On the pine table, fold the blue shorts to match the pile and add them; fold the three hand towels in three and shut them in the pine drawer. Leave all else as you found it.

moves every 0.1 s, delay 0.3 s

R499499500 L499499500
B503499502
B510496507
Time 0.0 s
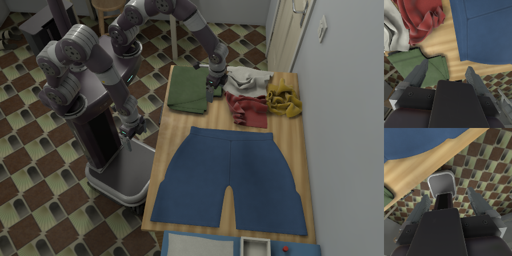C555 R437788434501600500450500414094e411667444 L519780491500600500449500414094e473677514

B519492514
B529488521
B539485527
R501501498 B547482533
B553479538
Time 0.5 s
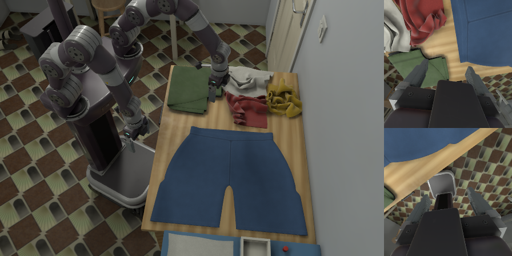C555 R444788431501600499453500412094e418667439 L524780490500600500453500412094e477677511

B558477542
B563476544
B565476546
B566475547
B565476546
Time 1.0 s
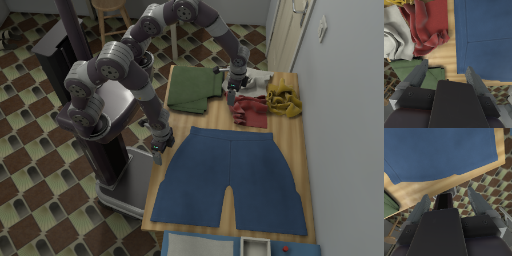C555 R474788416501600500466500406094e447667421 L545780486500600500465500406094e495677500

B562477544
B558478541
B552480536
B544483531
B536486526
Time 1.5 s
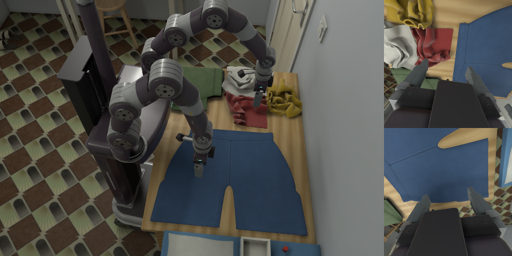C555 R511788405501600500481500402094e483667406 L570780486500600500481500402094e518677492

B527489519
B517493512
hold
hold
hold
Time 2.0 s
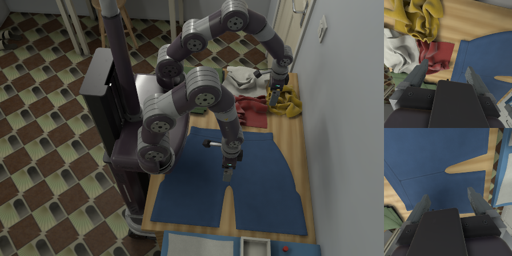C555 R531788402501600500490500401094e502667400 L583780488500600500489500401094e530676489

R506500496500500499500 L500501498 B500500500
R516501489500500498493 L503505493500500499493
R527503481500500496500 L503508488500500498500
R532504476499500495490 L502510486500500497493
R533505475499500494500 L500511486500500497500
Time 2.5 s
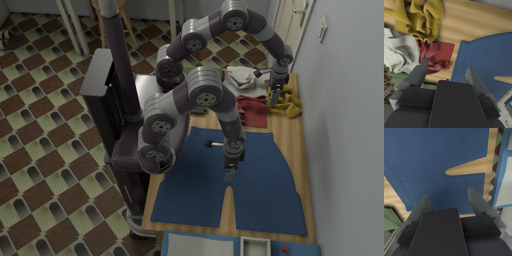C555 R534788401502600500490500401093e504667399 L582781487501600500490500401090e531677489

R534507476499500494496 L500512486499500497496
R534509477499500494500 L501514487499500497500
R535510477499500494495 L502515487499500497495
R534511478499500493500 L502516487500500497500
R534512479499500493495 L501516488500500497495
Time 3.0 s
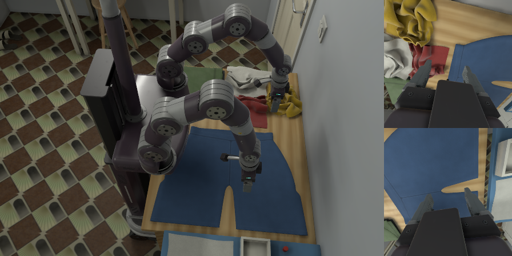C555 R551792388511599499490500400079e513673392 L584787480505600499490500401079e533680485

R533513480499500493500 L500517489499500497500
R532513480499500494496 L501517489499500496496
R532514481499500494500 L501517490
R532515482499500493495 L500519490500500497495
R531517483499500493500 L501520491499500496500
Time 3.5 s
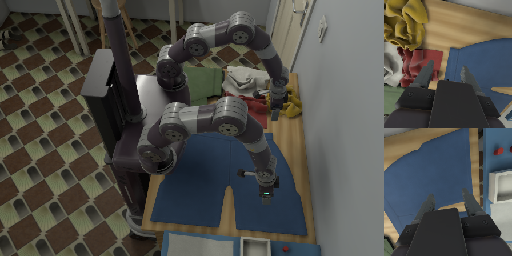C555 R569799377521598498490500400065e522683385 L585797473511599499490500401065e536685481

R531517483499500493496 L501519491499500496496
R531517484499500494500 L500520491499500497500
R531517485499500494497 L500520492500500497497
R530519486499500495500 L501521493
R530520487499500496497 L500523493500500499497
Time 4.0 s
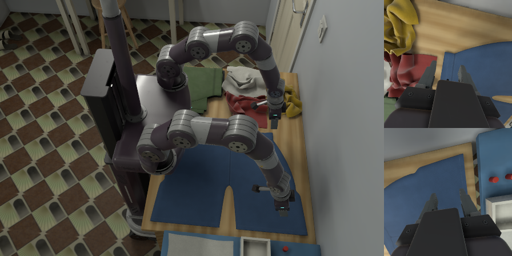C555 R586808367530595497490500400056e529696380 L586808468516599498490500401056e540693477

R529523488500500496500 L500525493
R527525489500500497500 L500525494
R522522492 L500520496
R515515495499500498500 L500514498
R507506498 L499507499
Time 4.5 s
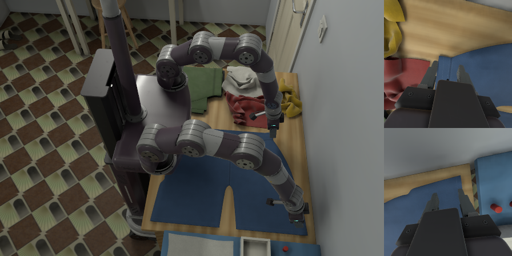C555 R602820360536593497491501400050e536715375 L587821464517599499490500400050e544703473

hold
R500498501
hold
L499499501
hold
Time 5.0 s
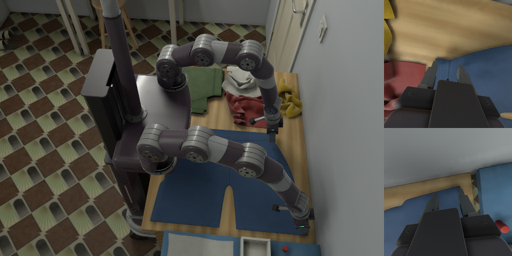C555 R606824358537593496491500400050e538721375 L587825464518598498490500400050e545707473

R499498501
L499498501
R499498501
hold
L499499501
hold
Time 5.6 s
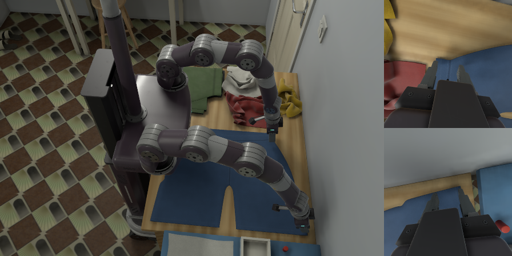C555 R606824359537593496491500400050e538721375 L587824464518598498490500401050e545707473

R499502500 L499503501
R499507500 L499509500
R499512500 L499513499500499500500
R499514500 L500514499
R499510500500500499500 L499511500
R499504500 L499505500499500500500
R499499500500500499497
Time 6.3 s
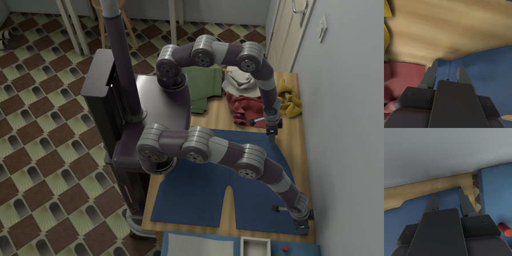C555 R606828359537593496491500400050e538725375 L587828464517598499491500400050e546711472

R499498500500500500496 L499499501500500500497
R499499501500500500490 L499499501500500500508
R499499501
R499499501500500500510
hold
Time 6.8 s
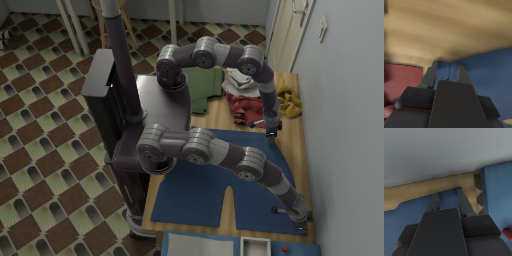C555 R606830358538593496491500400038e538727375 L587831464517599498491500400047e546712472

hold
hold
R499500500 L499500500
L500501500
R500501500 L500501500
R500501500 L500501500
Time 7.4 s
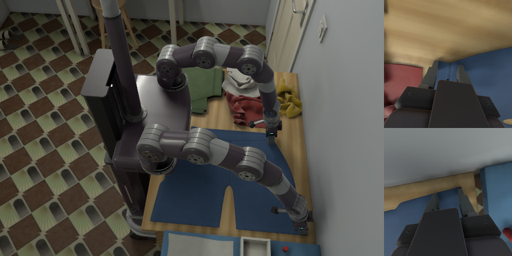C555 R606830358538593497491500400048e538727375 L587831464517599498491500400048e546713473

R500502501 L499502500
hold
hold
L500502501
R499502500
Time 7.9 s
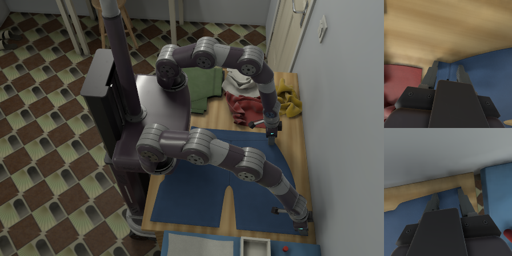C555 R607831358538593496490500400048e538728375 L587831463517599498491500400048e547713472

L499502500
R500502501
hold
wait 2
R499502500500500500492 L499502500500500500493
hold
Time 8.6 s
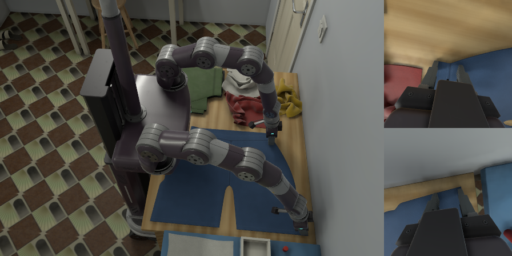C555 R607831358538593496491500400048e538728375 L587832463517599498491500400048e547714472

L499502500500500500497
hold
R499503501501500500492 L499502500499500500494
hold
R499502501500500500497 L499502501500500500497
hold
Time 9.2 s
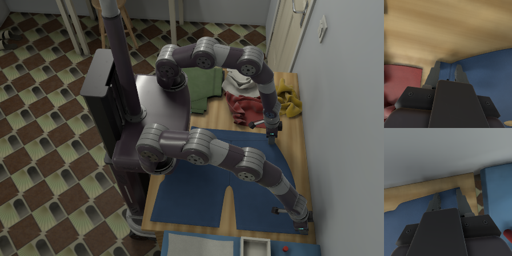C555 R607831358538593496490500400032e538728375 L588832463517599499491500400033e547714472

R499503501500500500494 L498502500500500500494
hold
R498502501
L499503500
R499503501500500500492 L498503500500500500492
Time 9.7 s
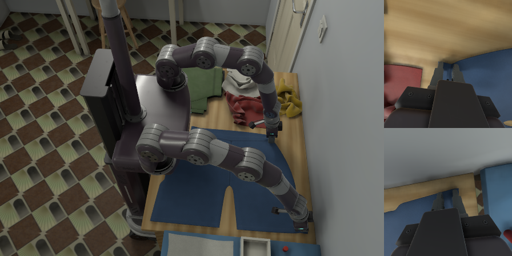C555 R607831358538592496490500400024e538728375 L588831463517599499491500400025e547713472

L498502501
R498503501500500500497 L498502501499500500497
hold
R498502500501500501495 L498503500500500500495
hold
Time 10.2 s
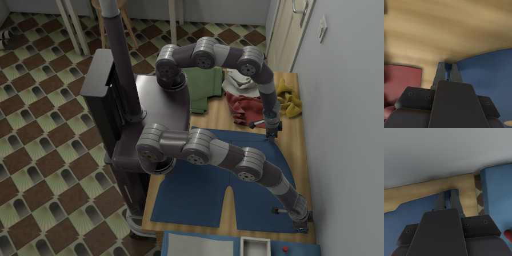C555 R607831358538592496490500400014e538728375 L588831464517598498491500400015e547713472

R499503500500500500497 L498503500500500500497
hold
L499503501
R498503501
L498502501
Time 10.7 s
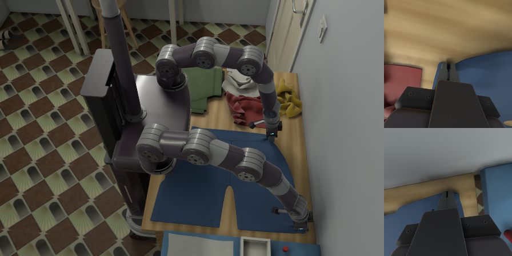C555 R607831358538592496490500401003e538728375 L587831463518598498491500400008e547713472

hold
L499503501
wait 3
L498502501
hold
hold
L499503501
hold
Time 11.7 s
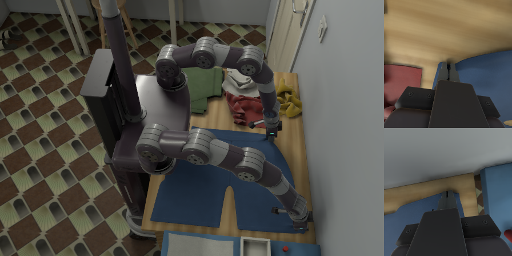C555 R607831358538592496490500401003e538728375 L588831463518598498491499400008e547713472

hold
L498502501
hold
L499503501
hold
hold
hold
L498502501
hold
L499503501
hold
hold
hold
L498502501
hold
L499503501
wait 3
L498502501
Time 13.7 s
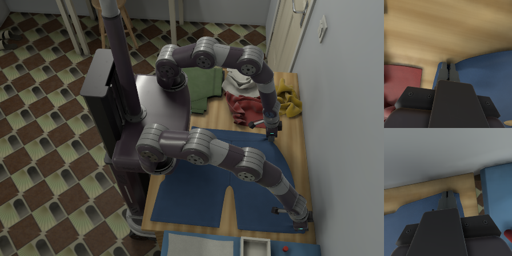C555 R607831358538592496490500401003e538728375 L587831463518598498491499400007e547713472

hold
hold
L499503501
hold
L498502501
hold
hold
L499503501
hold
hold
L498502501
hold
L499503501
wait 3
L498502501
hold
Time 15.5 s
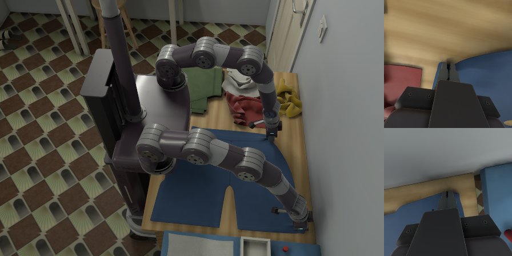C555 R607831358538592496490500401003e538728375 L587831463518598498491499400007e547713472

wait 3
R497497501 L498499501
R495491501 L497495501
R493481501 L496488501500501498500
R491472501500499499500 L494482501500501497495
R488469501 L493480501
R486471501500500499500 L493481501500500498500
R486473501500500499500 L494484501500500497500
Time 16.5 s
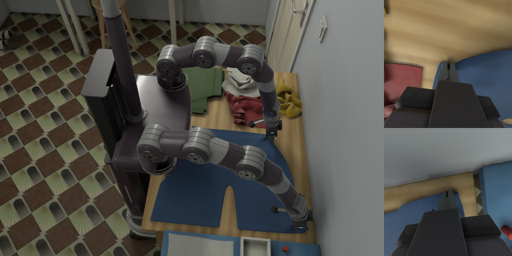C555 R605826359538592496490500400003e537720375 L587828463519598498490500400004e545708473

R486473502499500499500 L494485501500500497500
R485473502499500499500 L492485501500500498500
R484474502500500499500 L492485502500500498500
R482475502500499499500 L492486502500500497500
R481475502500499499500 L491487501500500497500
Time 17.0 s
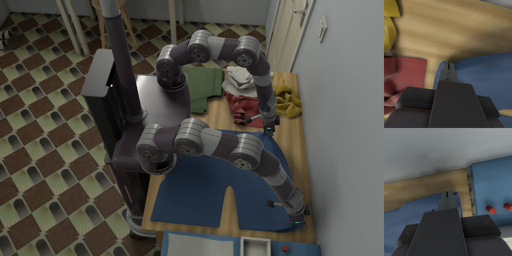C555 R599811359541591496490500400003e531704376 L584819464524597497490500400003e540700473

R480475502500500499500 L491487501500500497500
R479476502500500499500 L491487501500500497500
R478477502500500499500 L491487502500500497500
R477478502500500499500 L490488502500500497500
R476478502500500499500 L490489502500500498500
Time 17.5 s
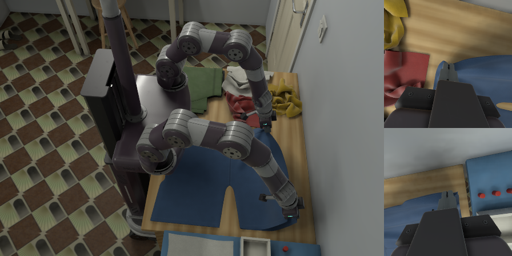C555 R590799360543590496491500400003e521692377 L580812464529596497490500400003e530696475

R475478502 L490490501500500498500
R474479502500500499500 L490491501500500497500
R474481503 L490491502500500497500
R478485503 L491493502499500498500
R484489502500500500500 L493496502
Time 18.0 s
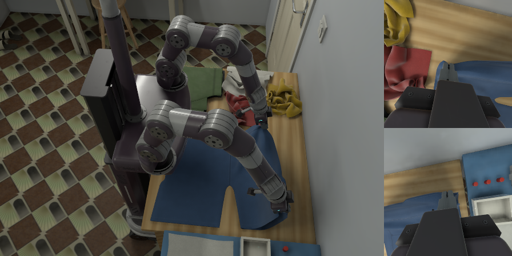C555 R578787361545589496491500400003e508682380 L575807465534594497490500400003e520693477

R492495501 L497499501500500499500
hold
L499499500
hold
hold
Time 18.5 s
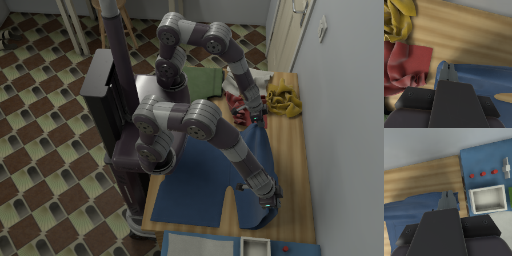C555 R570782362546589496490500400003e501678381 L572804465537593496490500400003e515693478

hold
R498499500
R498499500
hold
hold
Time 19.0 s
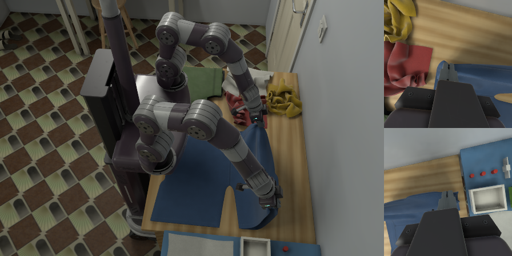C555 R570782362546589496491500400003e501678381 L572804465537593496490500400003e515693478

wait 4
B497500500
B488500500
B474500501
B461500501
B450500500
B442500500
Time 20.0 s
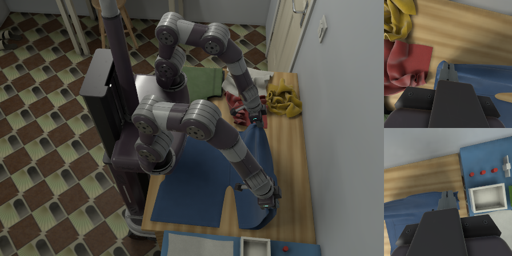C555 R566782362545589496491500400003e496678382 L568805466536593497490500400003e509693479

B437500501
B435500501
B438500500
B442500500
B450500500
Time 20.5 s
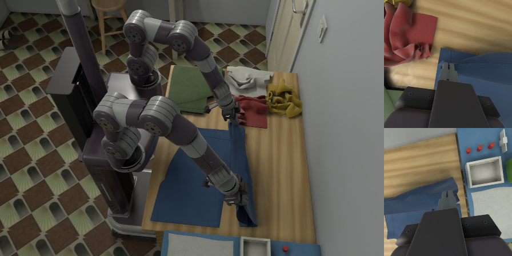C555 R535782366546589496491500400003e466678385 L537804469537593497490500400003e479693482

B461500501
B475500501
B488500500
hold
hold
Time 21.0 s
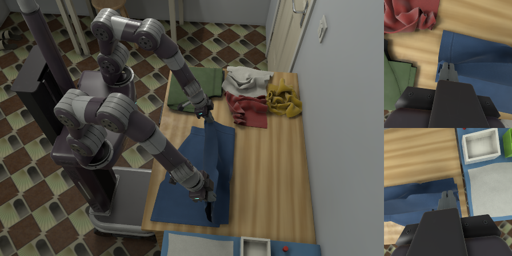C555 R511781368546589496491500400003e443678387 L513804471538593497491500400003e456693484

hold
hold
hold
hold
hold
